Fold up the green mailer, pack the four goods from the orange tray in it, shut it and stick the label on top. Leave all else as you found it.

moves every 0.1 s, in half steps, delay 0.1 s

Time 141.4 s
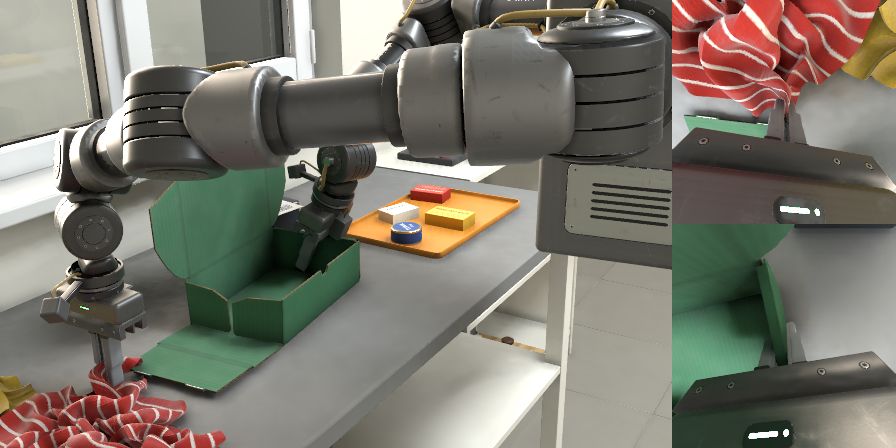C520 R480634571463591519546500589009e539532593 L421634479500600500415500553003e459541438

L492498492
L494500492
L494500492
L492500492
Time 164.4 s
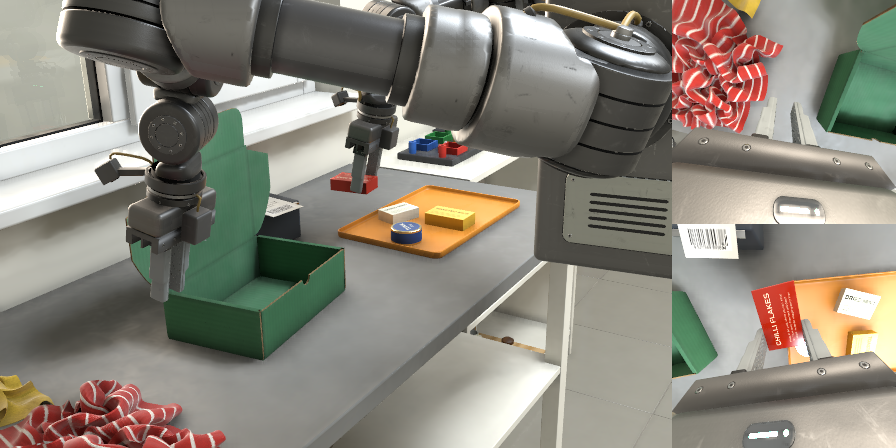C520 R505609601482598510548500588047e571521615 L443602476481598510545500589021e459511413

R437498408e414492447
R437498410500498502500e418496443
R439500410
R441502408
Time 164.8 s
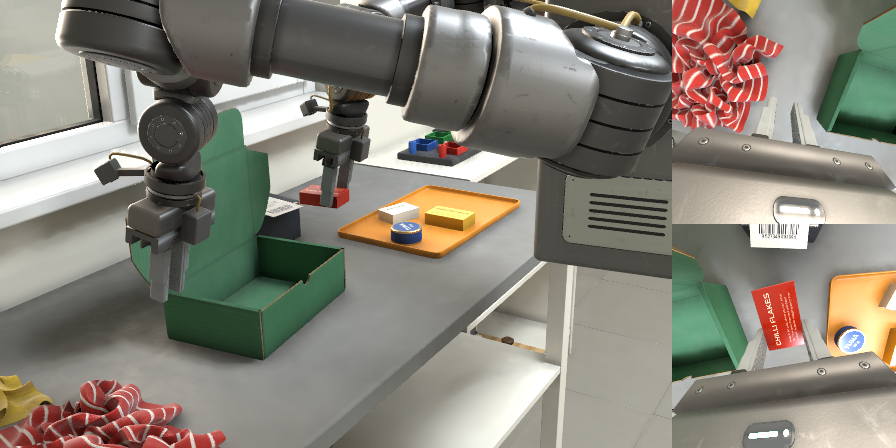C520 R492608581482598510547500588047e553520604 L443602476481598510545500589021e459511413

R441500406
R442500404
R442500404
R444502404
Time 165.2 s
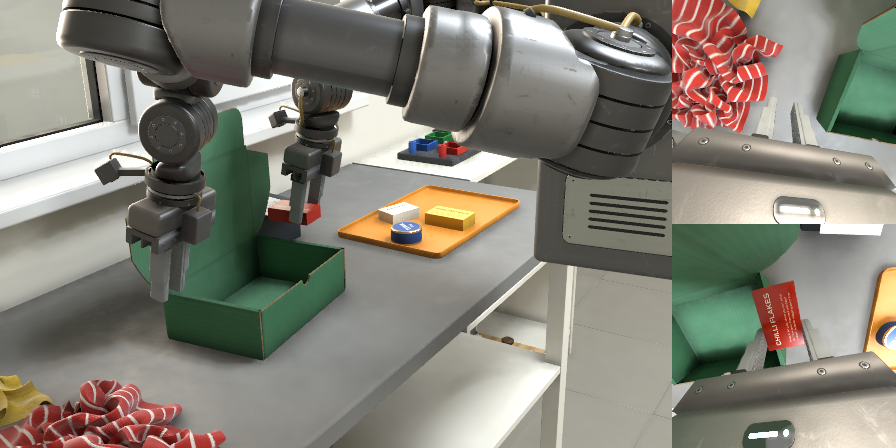C520 R480609562482598510547500588047e538521590 L443602476481598510545500589021e459511413

R444502404
R444502404e444492398
R444500404e450484392
R444500404e454494386
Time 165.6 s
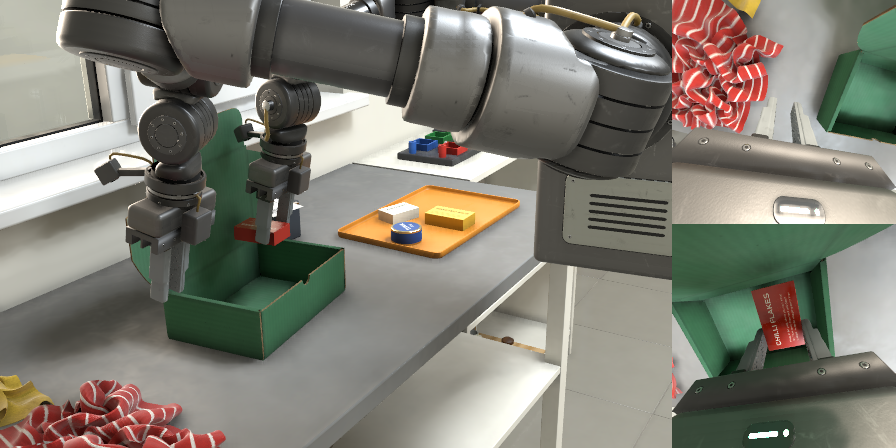C520 R468610542482598510547500588047e525522571 L443602476481598510545500589021e459511413

R447506408
R451518416500498500500
R464538441
R481562467
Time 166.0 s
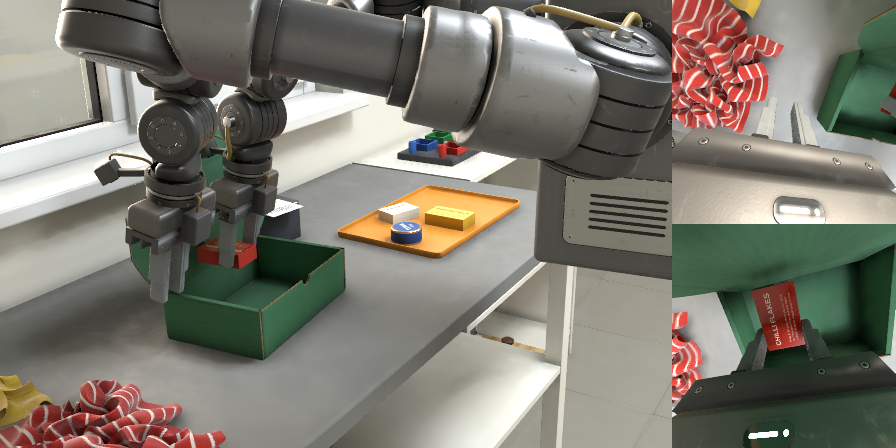C520 R457611523482598510546500589047e517523548 L443602476481598510545500589021e459511413

R494574490
R500576500
R500566504
R500548500
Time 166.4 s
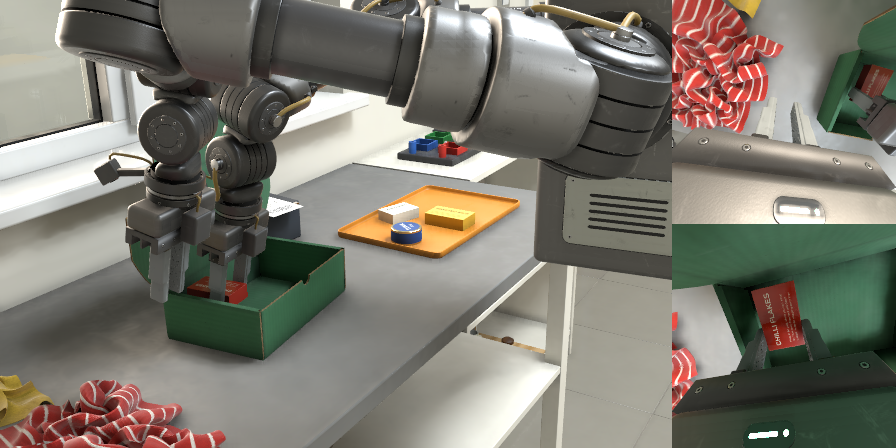C520 R454625519482598510546500589047e515534541 L443602476481598510545500589021e459511413

R500534500
R502526500
R500518502500500500513
hold
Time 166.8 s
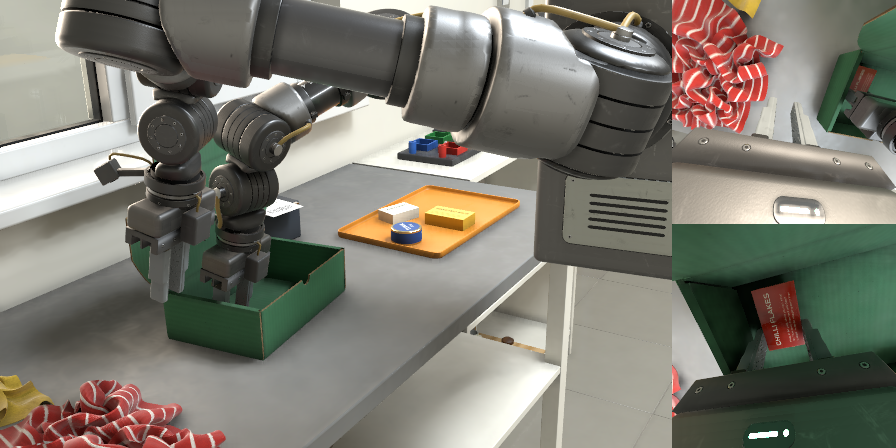C520 R454634519482598510546500589047e515540539 L443602476481598510545500589021e459511413

R500502500
hold
hold
hold
R502468500
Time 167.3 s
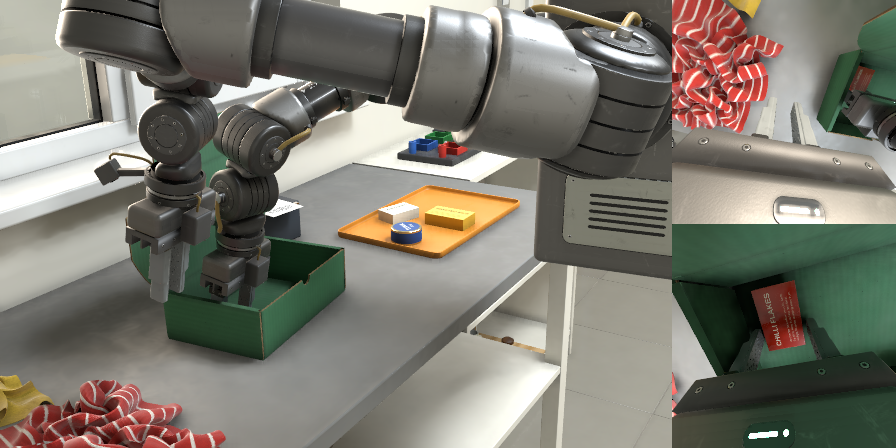C520 R454635519482598510546500589060e515541539 L443602476481598510545500589021e459511413

R504436500
R504408498500500502500
R508400502500500502510 L502498500
R521410527500502500500
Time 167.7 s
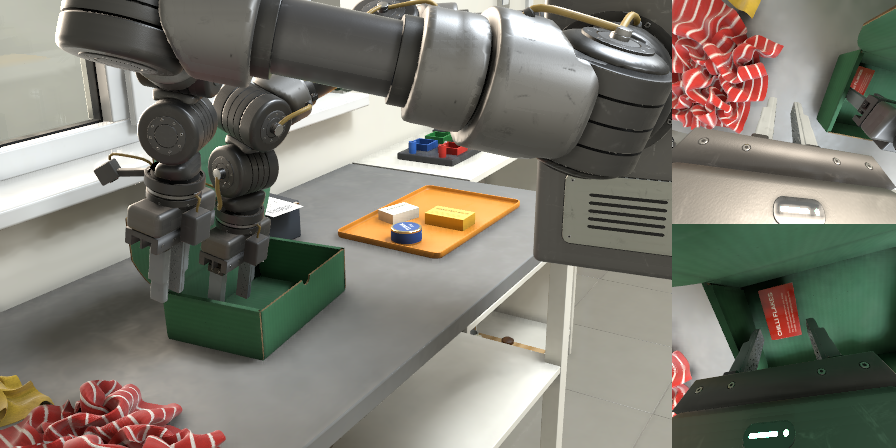C520 R455624518481598510546500589060e515533542 L443602476481598510545500589021e459511413

R536432553
R549462578
R557486592500502500500
R558498596
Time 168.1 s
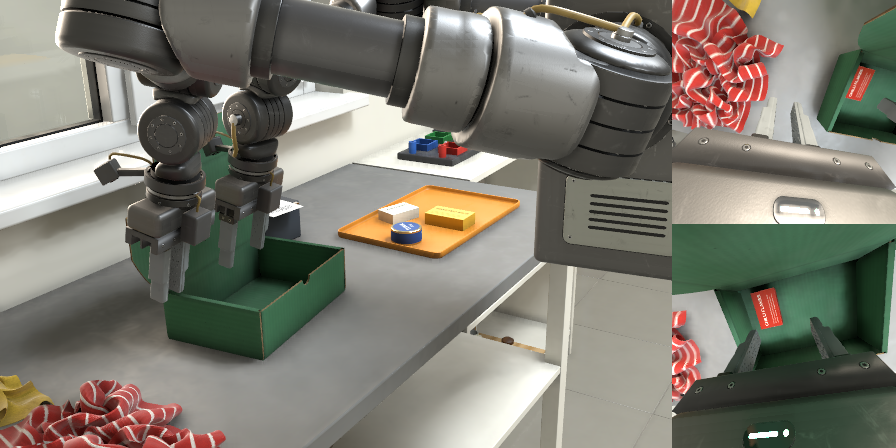C520 R461609528481598510547500588070e519522556 L443602476481598510545500589021e459511413

R559500592498502498500
R559498592500502498500
R559498594500502500500
R560498596500504500500
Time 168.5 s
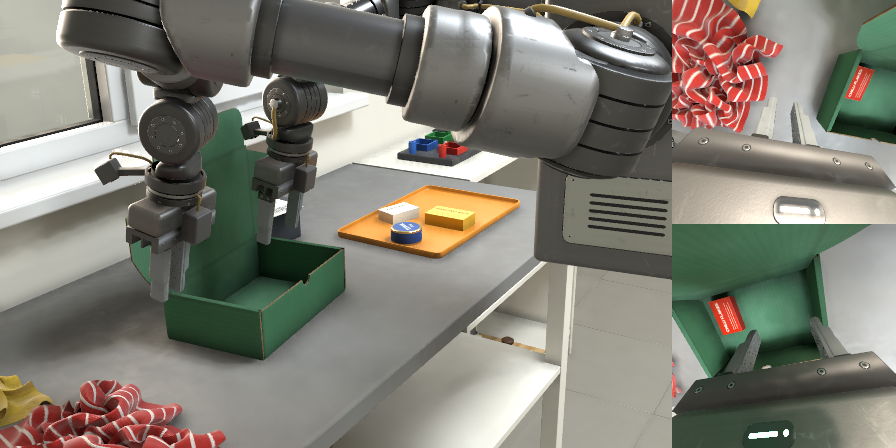C520 R473609547481598510548500588070e529520578 L443602476481598510545500589021e459511413

R563500592
R565500588e567490573
R569500587500502498500
R573498581500504498500
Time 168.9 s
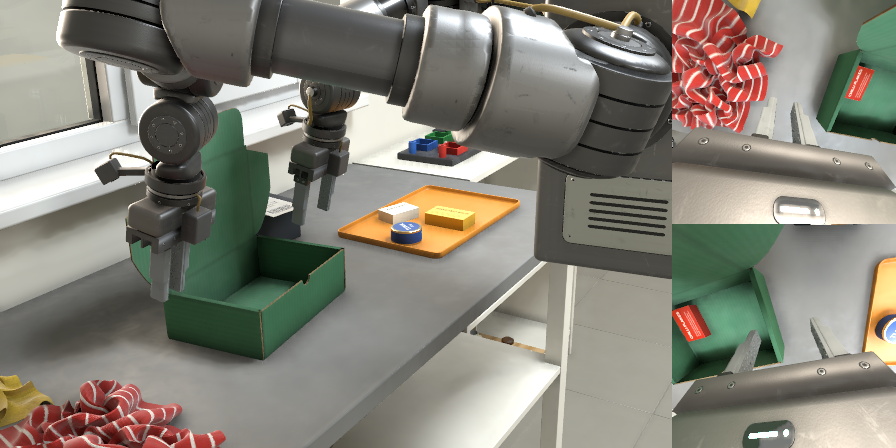C520 R486609567481598510550500587070e543519595 L443602476481598510545500589021e459511413

R577500579500506500500
R581500577500506500500
R585502571
R588502567500504500500
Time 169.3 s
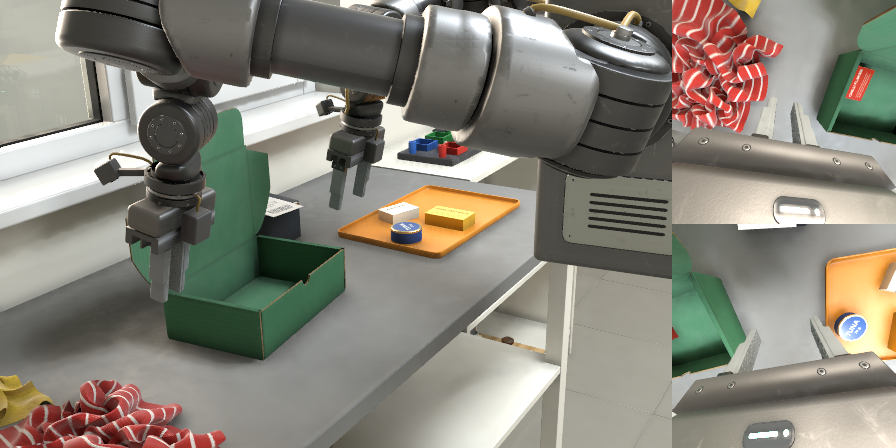C520 R502608583482598511553501585070e560519609 L443602476481598510545500589021e459511413

R590504563500506500500e598500544
R592504561500506498500
R592502561500506498500
R592504561500506500500
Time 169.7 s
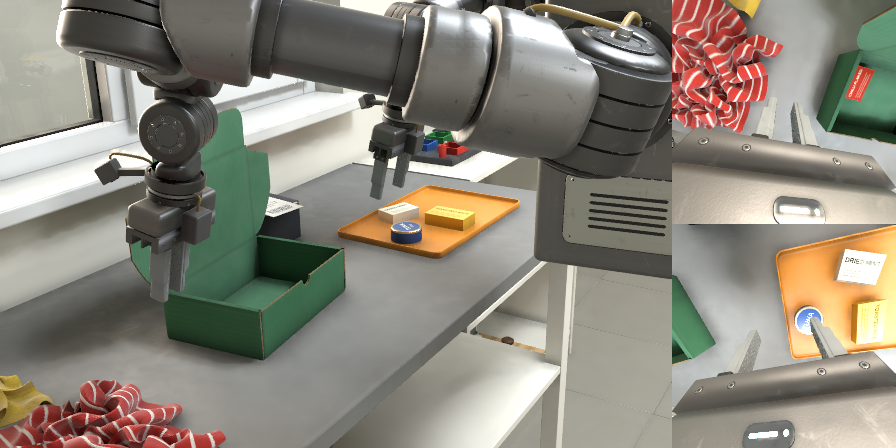C520 R520609597482598511555501583070e581520619 L443602476481598510545500589021e459511413

R586508557500506500500
R580512553
R570514547
R564518544
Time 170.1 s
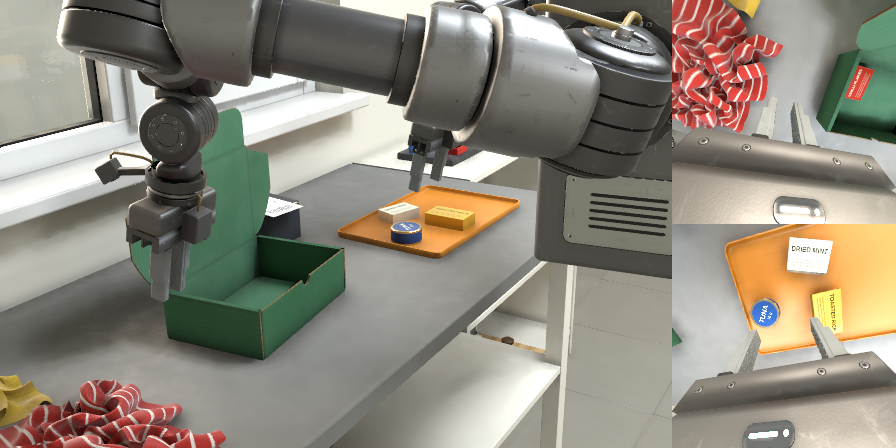C520 R538611609482598512558501581070e602524623 L443601476481598510545500589021e459511413

R562522542
R555520538
R543516530
R523508515
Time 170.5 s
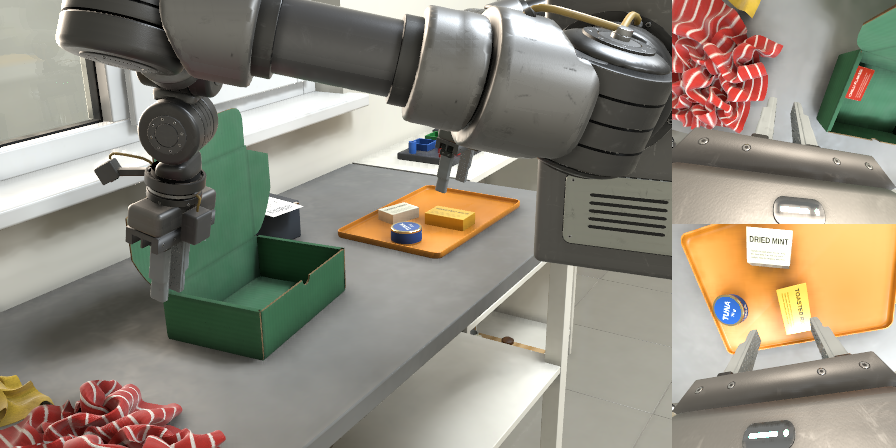C520 R551615618483598512558501581070e618528624 L443602476481598510545500589021e459511413

hold
hold
hold
hold
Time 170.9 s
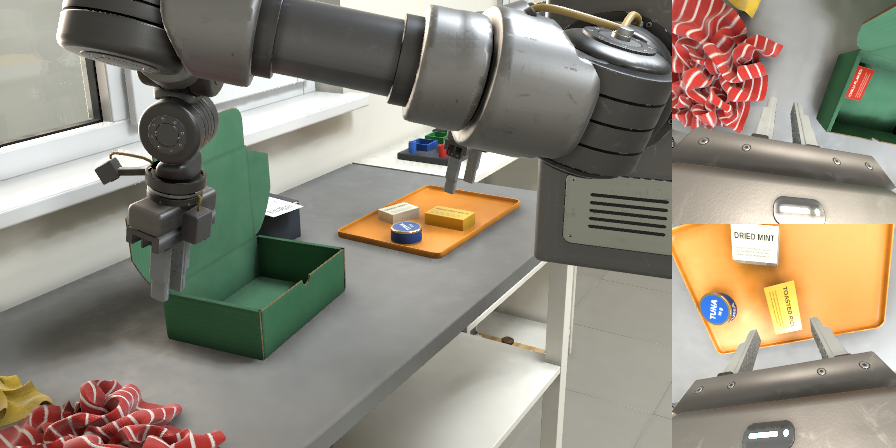C520 R554616620483598512558501581070e622530623 L443602476481598510545500589021e459511413

R498524504
R496548504e480510503
R496560504e478512503
R496556502502500500500
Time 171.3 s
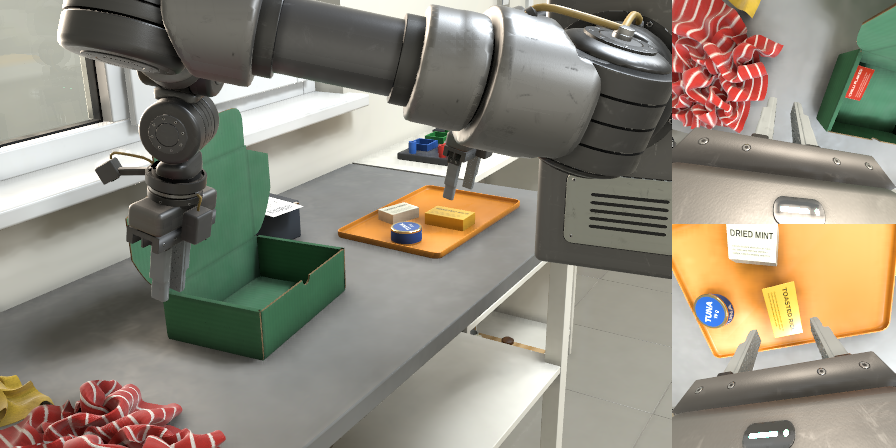C520 R553621620483598512559500581070e620531624 L443601476481598510545500589021e459510413

R500548500
R500538500
R500530500
R500524500
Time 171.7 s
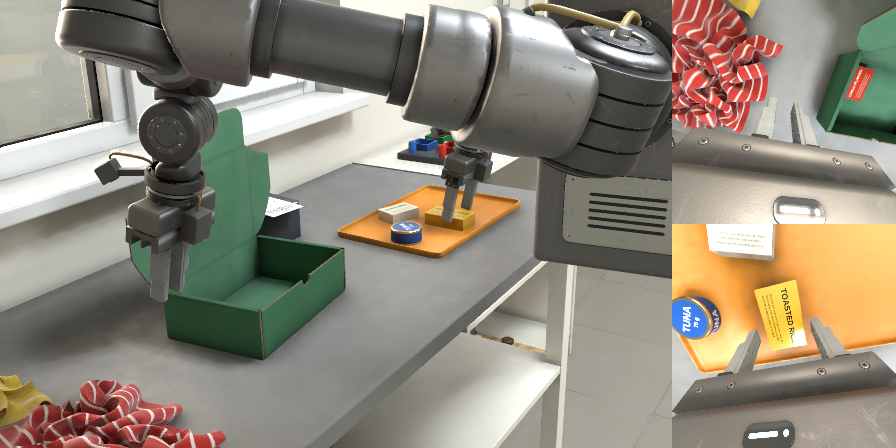C520 R553631621483598513559499581070e617534624 L443602476481598510545500589021e459510413

R500514500
hold
hold
R500498498500500500497
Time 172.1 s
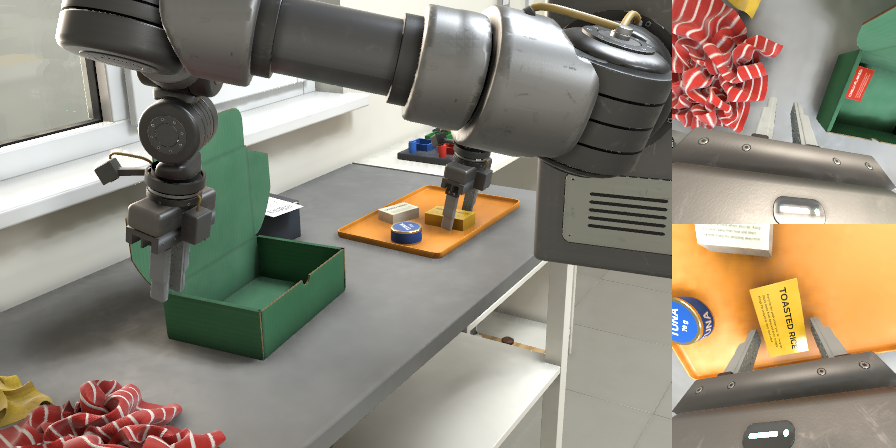C520 R553634621483598513559500581070e616535624 L443602476481598510545500589021e459510413

hold
R500500500
R500500500500500500497
hold
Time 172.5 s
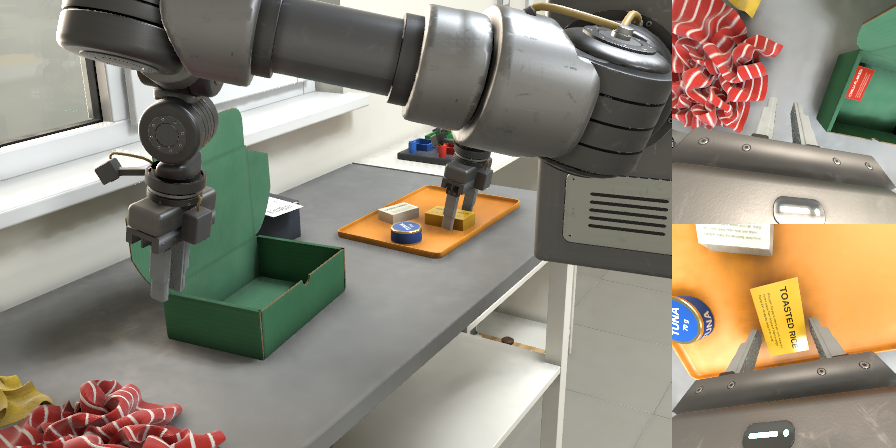C520 R553634621483598513559500581067e616535624 L443602476481598510545500589021e459510413

R500500500500500500497
hold
R500500500500500500497
hold
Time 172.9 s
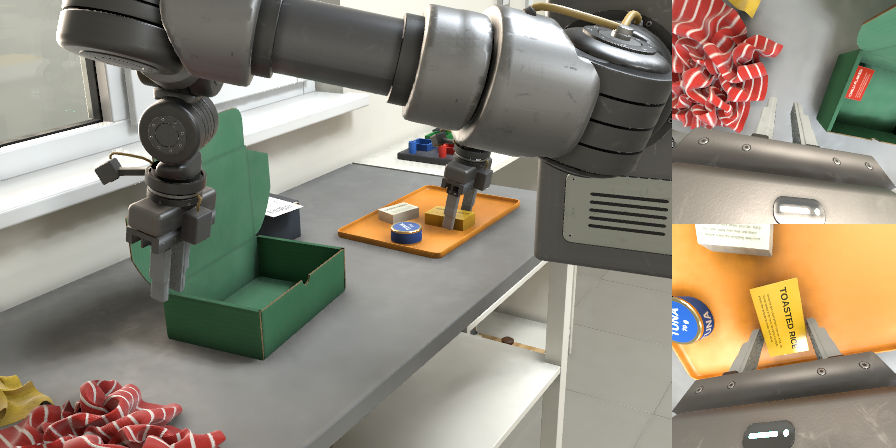C520 R553634621483598513559500581061e616535624 L443602476481598510545500589021e459510413

R500500500500500500497
hold
R500498500500500500497
hold
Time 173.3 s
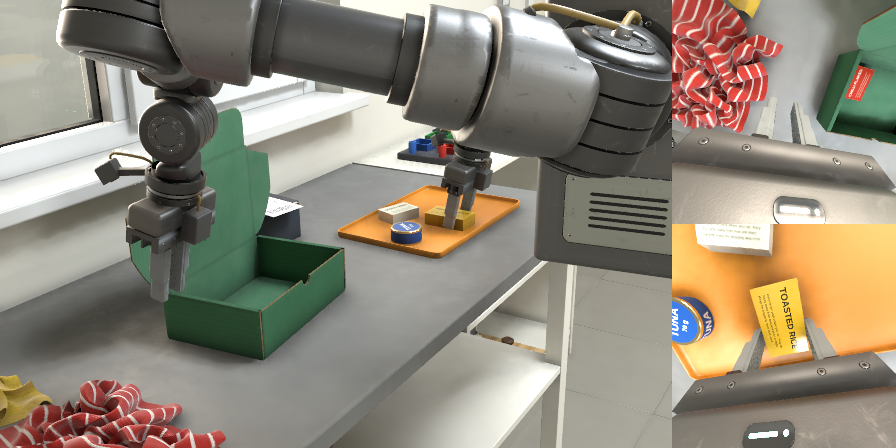C520 R553634621483598513559500581055e616535624 L443602476481598510545500589021e459510413

R500500500500500500497
hold
R500500500500500500497
R500500500500500500497
R500500500500500500497
R500500500500500500497
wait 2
R500470498500500500497
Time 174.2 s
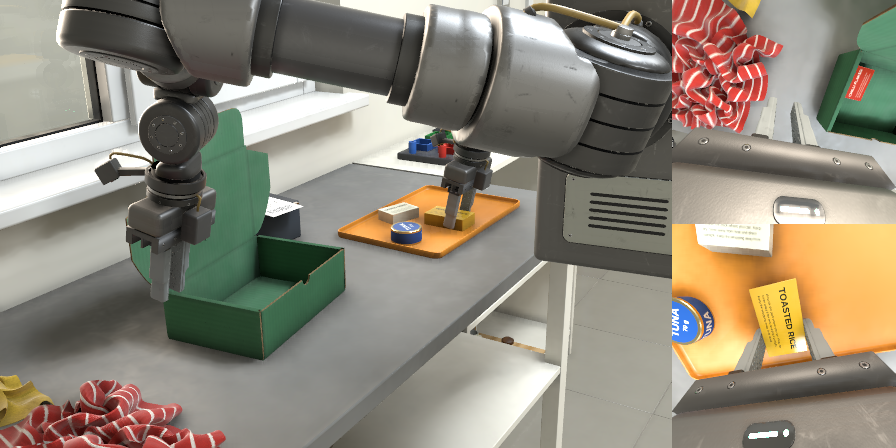C520 R553634621483598513559500581052e616535624 L443602476481598510545500589021e459510413

R500436498
R496408496
R486400489
R461414473500498500500e468460501
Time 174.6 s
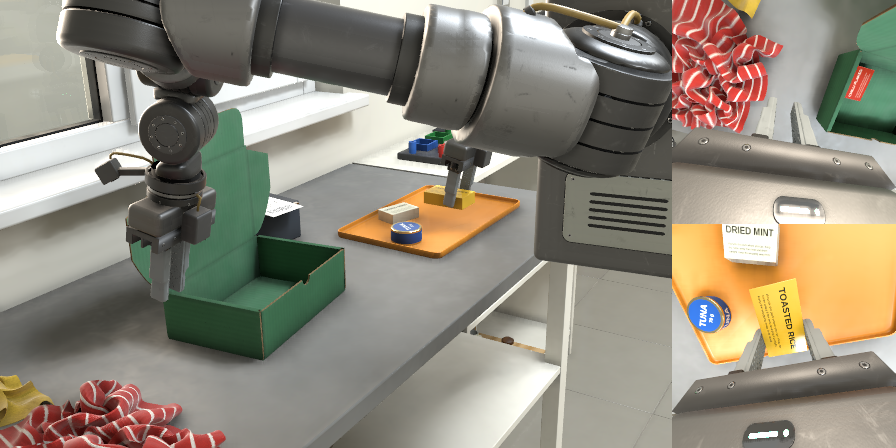C520 R552621620483598513558500581051e619531624 L443602476481598510545500589021e459511413

R436436458500496498500e428456501
R416466445500494498500e400462498
R408486439500494498500e386472492
R406494436500494500500
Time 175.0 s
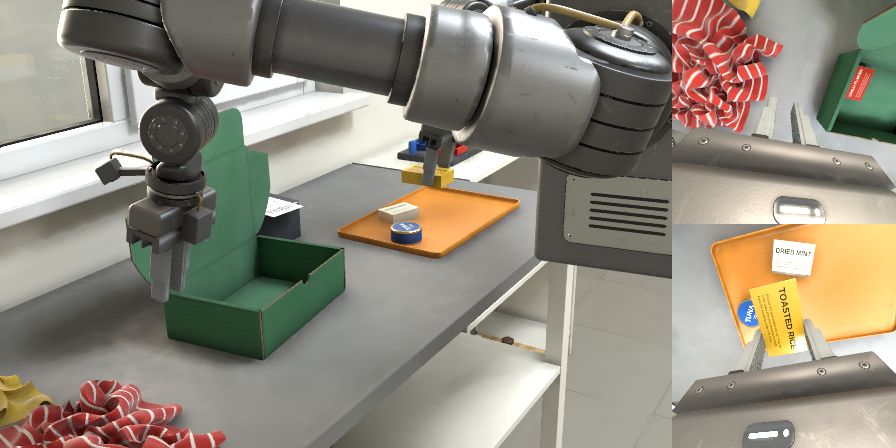C520 R539609611483598512556499583051e607523624 L443602476481598510545500589021e459511413

R408496437500494500500
R408498437
R408498439500496500500
R406498438500494502500e397490460
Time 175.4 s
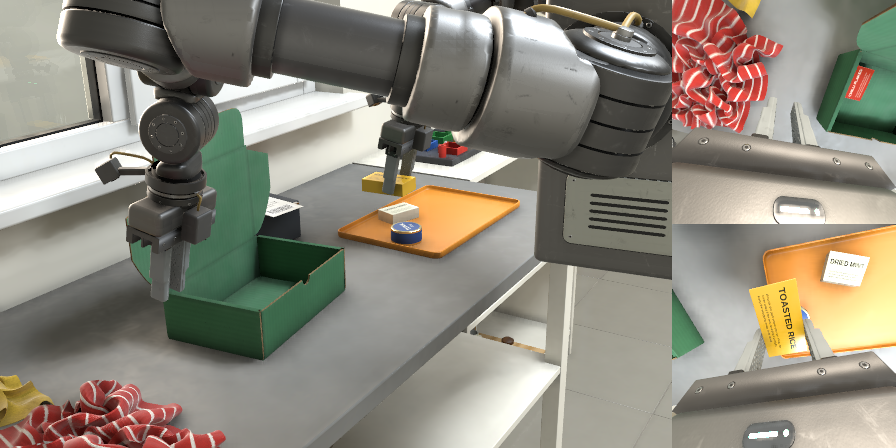C520 R520609598483598512553499585051e583520619 L443601476481598510545500589021e459511413

R408498437500494502500
R410498435500494502500
R414498433500494500500
R417498427
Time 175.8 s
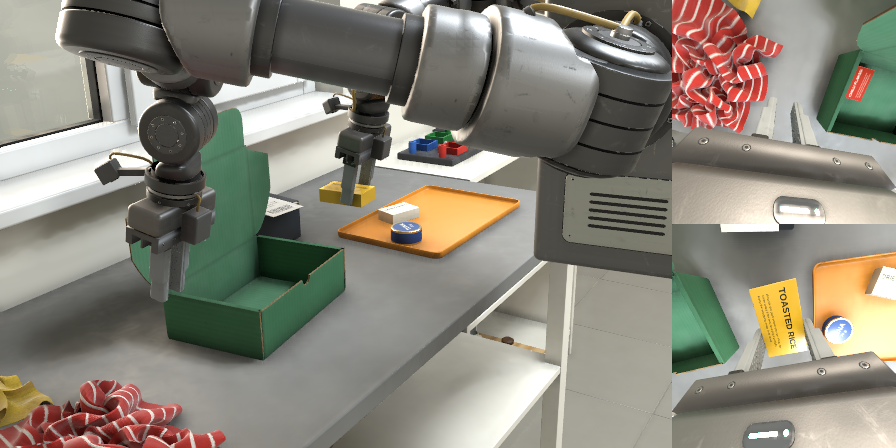C520 R501609585482598511550499587051e562519610 L443602476481598510545500589021e459510413

R421500421500496500500
R425500417e421502431
R431500413e427498427
R437502410500498502500e431500423
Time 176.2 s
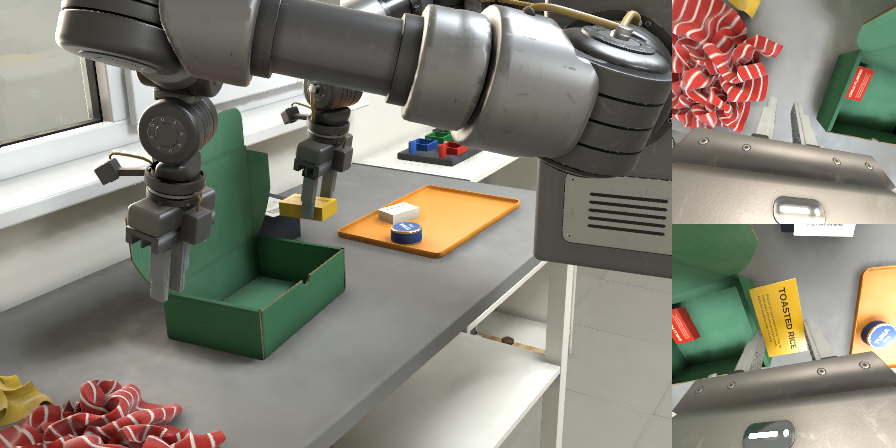C520 R484609568482598510548499588051e544520597 L443602476481598510545500589021e459510413

R441502408
R441502406
R443504408500498500500
R447514414
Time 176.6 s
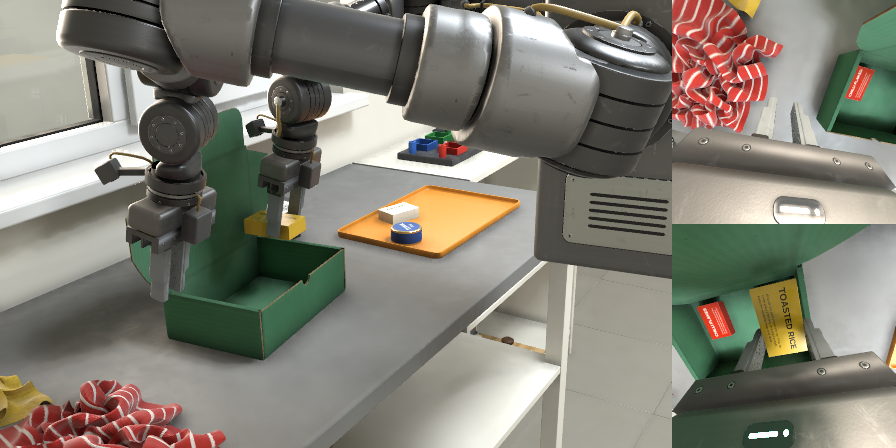C520 R472609549482598510547499588051e530521580 L443602476481598510545500589021e459510413

R455526426
R474550455
R489568482
R498578498
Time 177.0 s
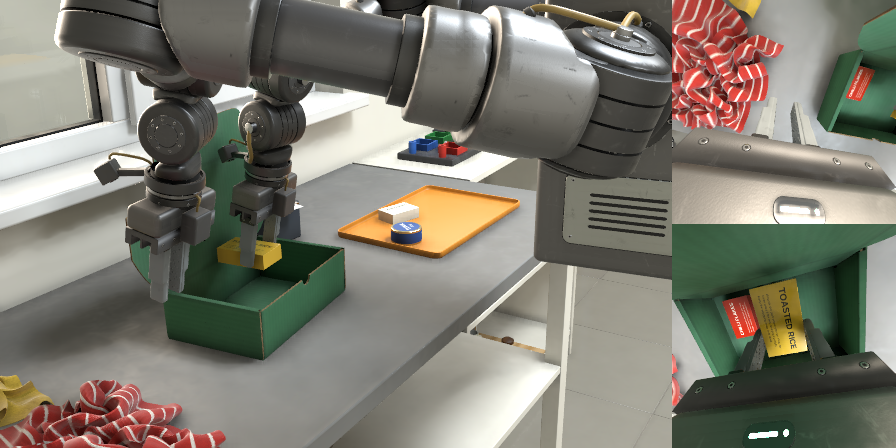C520 R464617536482598510546499589051e522526564 L443602476481598510545500589021e459510413

R502574502
R502556500
R500540500
R500528500
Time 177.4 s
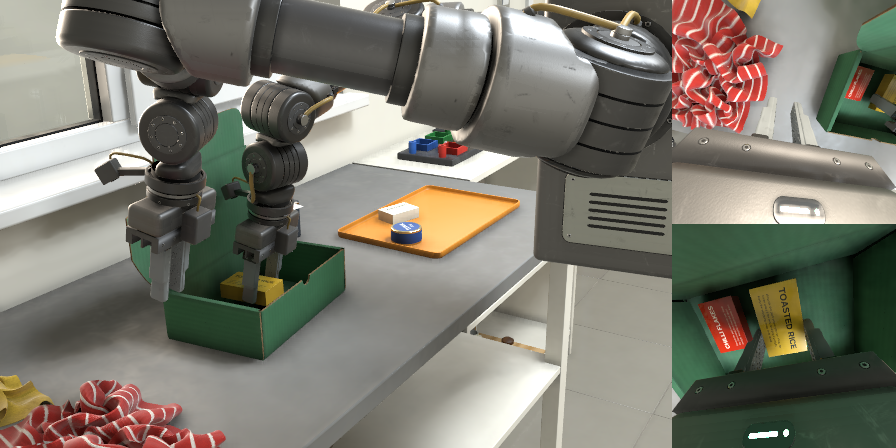C520 R464631536482598510546499589051e521537562 L443602476481598510545500589021e459511413

R502524500500500500513
R500512502
hold
hold
